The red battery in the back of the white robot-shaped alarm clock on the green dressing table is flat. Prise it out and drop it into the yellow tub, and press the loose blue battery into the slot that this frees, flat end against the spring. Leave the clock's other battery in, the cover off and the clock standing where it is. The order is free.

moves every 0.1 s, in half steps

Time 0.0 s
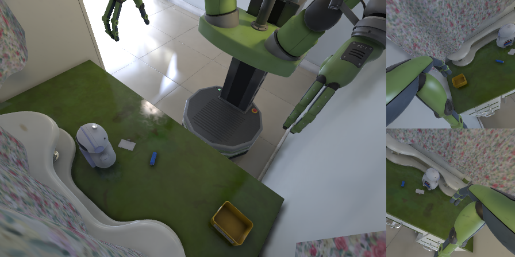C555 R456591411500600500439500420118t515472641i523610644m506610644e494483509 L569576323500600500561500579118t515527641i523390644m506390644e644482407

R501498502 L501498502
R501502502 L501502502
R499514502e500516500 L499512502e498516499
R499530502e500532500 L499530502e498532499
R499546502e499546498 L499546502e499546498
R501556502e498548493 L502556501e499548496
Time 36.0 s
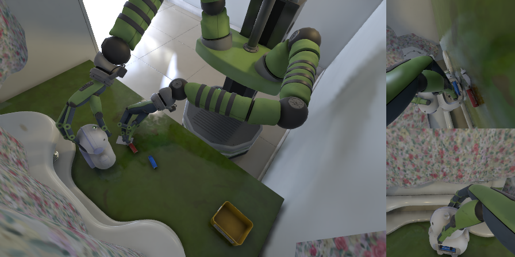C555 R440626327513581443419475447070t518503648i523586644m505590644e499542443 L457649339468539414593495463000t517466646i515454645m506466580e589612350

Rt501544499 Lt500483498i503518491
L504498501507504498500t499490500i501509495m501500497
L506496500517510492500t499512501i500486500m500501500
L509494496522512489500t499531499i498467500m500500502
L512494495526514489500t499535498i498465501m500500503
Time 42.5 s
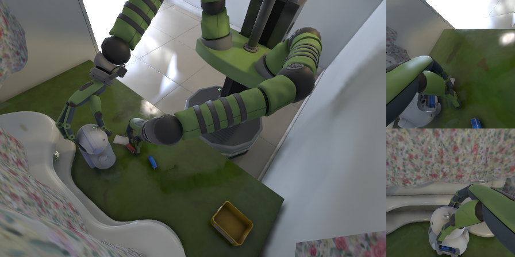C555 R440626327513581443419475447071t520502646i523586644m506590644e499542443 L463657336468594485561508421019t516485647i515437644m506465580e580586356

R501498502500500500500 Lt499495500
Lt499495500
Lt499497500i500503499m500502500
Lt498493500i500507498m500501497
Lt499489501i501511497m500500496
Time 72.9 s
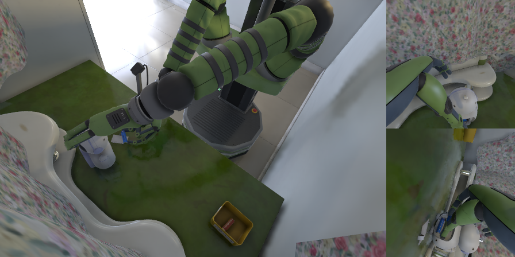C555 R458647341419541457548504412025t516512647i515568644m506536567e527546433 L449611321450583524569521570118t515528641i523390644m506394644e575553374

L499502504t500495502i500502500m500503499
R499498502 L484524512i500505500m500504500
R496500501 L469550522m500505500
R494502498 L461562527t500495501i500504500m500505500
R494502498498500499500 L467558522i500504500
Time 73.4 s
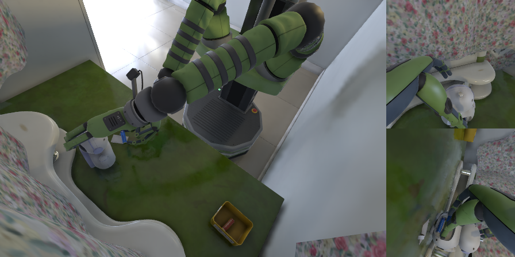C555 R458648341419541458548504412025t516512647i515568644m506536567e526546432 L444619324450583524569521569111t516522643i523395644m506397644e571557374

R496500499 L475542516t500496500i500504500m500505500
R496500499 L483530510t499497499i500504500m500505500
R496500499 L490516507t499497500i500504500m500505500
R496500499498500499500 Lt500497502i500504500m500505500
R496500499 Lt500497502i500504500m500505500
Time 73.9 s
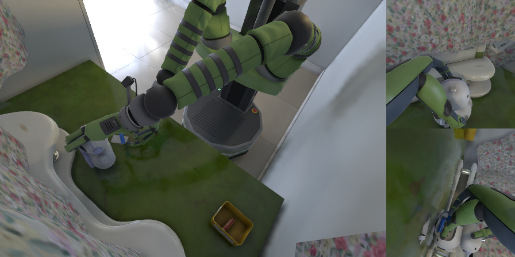C555 R457648340419540457548503412025t516512647i515568644m506536567e525547432 L440626326450583524569521570098t515516644i523402644m506405644e568562374

R496502499 Li500504500m500505500
R494502498 Li500505500m500505500
R494502498 Lt500495498i500505500m500505500
R494500498498500499500 Li500505500m500499500
R496502499 Li500505500m500498500
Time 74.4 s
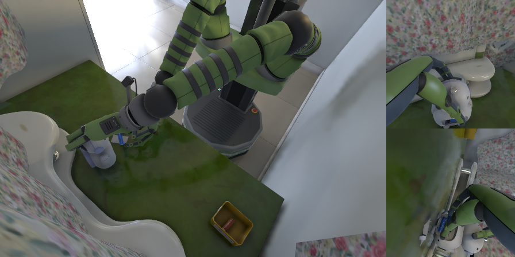C555 R455649339419540457548503412025t516512647i515568644m506536567e524548431 L440626326450583524569522569088t515513644i523409644m506411644e568562374

R496502499 Lt500495499i500505500m500498500
R496502499 L501500502t500495501i500505500
R496500499 L503508503t500495501i500505500
R496500499498500499500 L505518505t500499500i500501500
R496500499 L507526506t500484504i499511499m500506499
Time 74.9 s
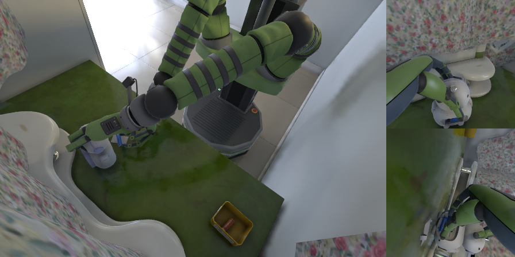C555 R454650339419540456548502412025t516512647i515568644m506536567e523549431 L441627326449583524568522570081t516507644i523413644m506408644e568561374

R494502498 L505532505t500466505i498523496m500513498
L505530505t500452504i497533493m500519497
Lt500453502m499518497
L503530505501502496500m499518497
hold
hold
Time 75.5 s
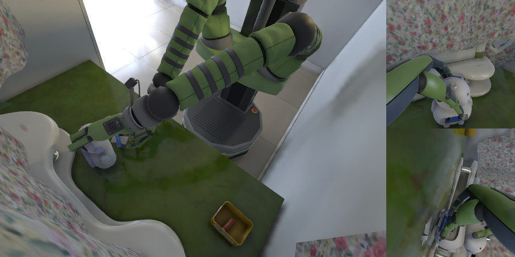C555 R454650339420540456548501412025t516512647i515568644m506536567e522550430 L441627327448582523568523569075t517500647i524412644m506408644e569562372

hold
hold
R500498500 L501530504
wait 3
R488498492 L501542504
R476498483501498498500 L501552504
R469500479 L501554504
R472500480
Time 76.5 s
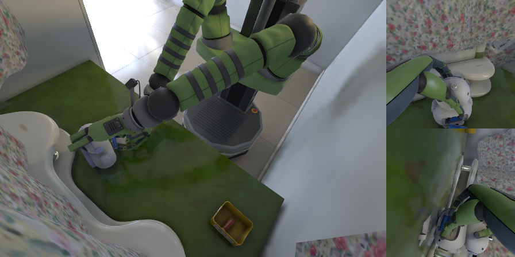C555 R450650336420541456549501413025t516512647i515568644m506536567e518552430 L441627326448582523568524569075t518500647i524412644m507408644e569563372

R480500484
R485498486
R491498489
R494498490
R501498490498498499500
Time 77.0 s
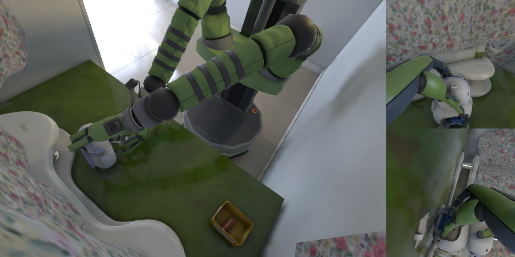C555 R447650333420541456549501413025t516512647i515568644m506536567e516554429 L441627326448582523568524569075t519500647i524412644m507408644e569563372

R505498491498496499500 L500552506
R504498493
hold
L500552508
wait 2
R498498499499490502500
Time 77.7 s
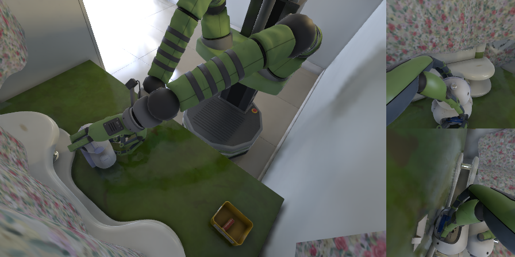C555 R447650331421541454550500413025t516511646i515566644m506536567e515554429 L441627326448582523568524569075t519500647i524412644m507408644e569563372

R496498501499482502500
R491498502500474500500 L499552510
R491498502500472500500
Rt498507501i500501501
R497498497498490499500t498505500i500505501m500499502
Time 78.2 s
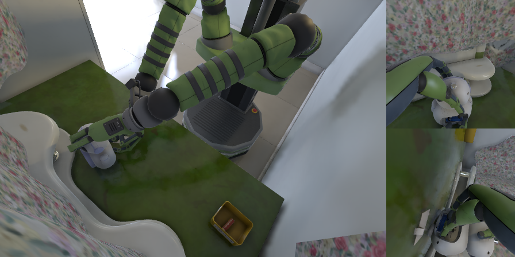C555 R446650332429540443563501422020t517512647i516558641m506536567e505553432 L441627326447582523568524569075t519499647i524411644m507407643e569562372

Rt498505501i500504501m500499503
Rm500499504
Rm500499503
R500500500500500500500 L500500500500500500500
Rm500499502
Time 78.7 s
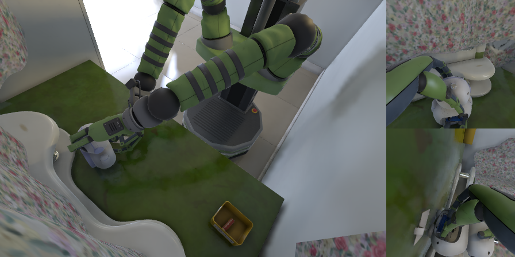C555 R446651332429540442564501423022t516511647i516562642m506535571e505553433 L441627326447582523568524569074t518499647i524411644m506407644e569562372

hold
Rt500506500i500499500
Lt502456501
Rt499502500i499501501 L501504504
Rt499502500i500502501
hold
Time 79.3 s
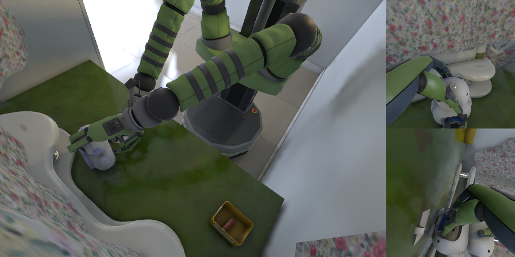C555 R446651332429540442564501423020t516513647i515563643m506535571e505553433 L441627326447582523568524570073t515498647i523411644m506407644e570562372

Rt499504500i500499500 Lt504457500
hold
hold
Rt499505501i500499500
hold
hold
Rt499505500
Lt505457501
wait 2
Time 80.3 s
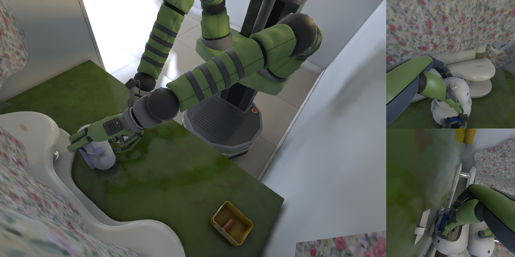C555 R446651332429540442564501423019t516514647i515561643m506535572e505553433 L441627326447582523568524569074t517498647i523411644m506407644e570562372

hold
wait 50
R505498495 L500528506
R508498492499498498500t499503500i500501500m501499502 L502548507
R508498488499496498500t499499500i500506500m500500503 L504550509
R504500485498492499500t499497500i500510501m500497506 L501548513t498457500
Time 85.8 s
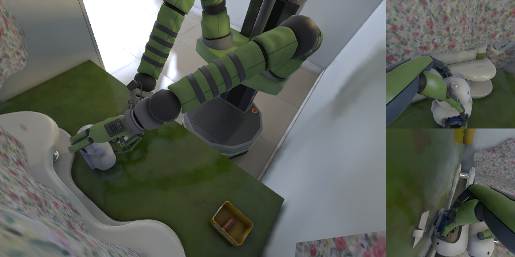C555 R447651331430541441564500423022t516512646i515563643m507535572e504553433 L441628325446581522567526570074t521498647i524411644m506407644e571563371

R500500484500488500500t499497500i500510501m500497506 L498548514
R494500490500488500500m500498505
R494498507498486499500t498504500i500503500m500500503
R496496522498482499500i500503500m500500503 L499546510
R500494529500476500500t498503500i500498499m500501504
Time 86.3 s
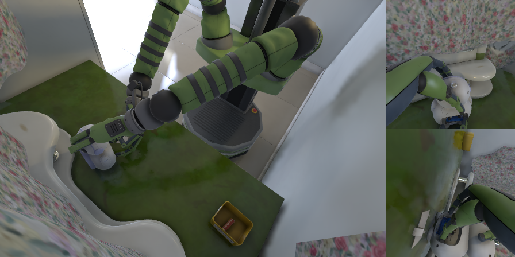C555 R447651331436540435571500430031t516507646i515572644m506533578e500554434 L441628325446581522567526570074t521497647i524410644m506406644e571563370

R508494525500472500500t499505501i500492499m501501501
R516496511500476500500t499501500i500501500m501500503
R519502497500482500500
R513502489500486500500m500500502
R501502490500486500500 L497546512
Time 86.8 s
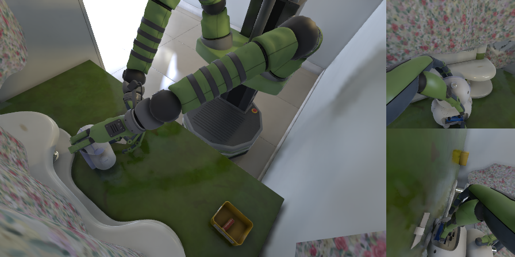C555 R451651332448540425582500443029t516509646i515572643m507534579e495553437 L441628325446581522567526570074t521497647i524410644m506406644e571563370

R495498488
R496496484 L498546514
R498494479
R496496478 L500546516
R489496478t497501500
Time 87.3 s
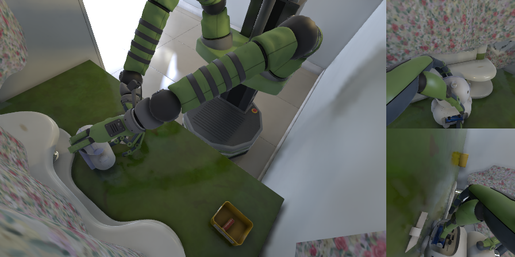C555 R451650329451541423584500446030t517508646i515573643m506534579e494555436 L441628325445581522566526570074t521496647i524409644m506405644e571563371

R486498482 L501546519
R485498487t496501500m500499502
hold
Rt495500500
hold
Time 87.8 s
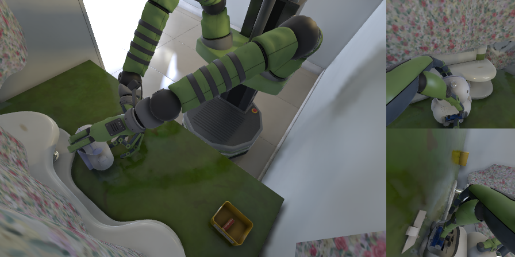C555 R451650328450541424584500446029t517509646i515573643m506534580e493556436 L441628326444580521566528570074t520494648i524407643m506403643e571563370

Rt494500499
R494496490498494499500
R498496485498488499500
R501494482498486499500t494499499 L502546517
hold
Rt494499499
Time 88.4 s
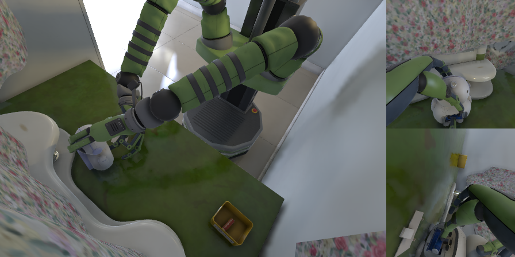C555 R452649326454541421586500450029t515509646i515573643m506534580e493557436 L441628326444580521566528570074t520494648i524407643m506403643e571563370

hold
hold
R497498487
R501498480499496502500
R501498480
hold
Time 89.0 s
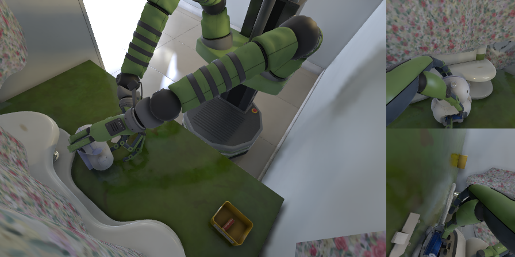C555 R453649324455541421587500450029t514509646i515573643m506534580e493557435 L441628326444580521566528570074t519494648i524407643m507403643e571563370

Rt497499500
hold
hold
R499500502498500499500 L503546511
R504502514498506499500 L504546507
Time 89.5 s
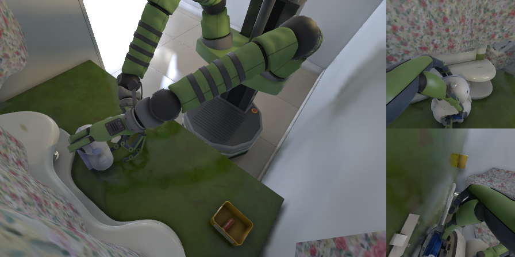C555 R453649324454541421587500450030t514508646i515573643m506534580e494557435 L441628326444580521566528570074t519494648i524407643m507403643e571563370

R500504529498512499500 L505546505
R492506543500516500500t499501500 L504546507
R479504546500520500500t501501500
R471502538500520500500 L504546509
R471500521500516500500
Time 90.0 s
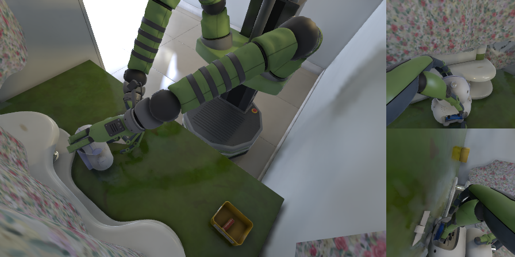C555 R449650333443540428579500438030t515508646i515573643m506534580e495553437 L441628326445580521566527570074t520494648i525407643m507403643e571563370

R478500506500510500500
R487498494
R494500490
R501500488
R506500487 L503546511
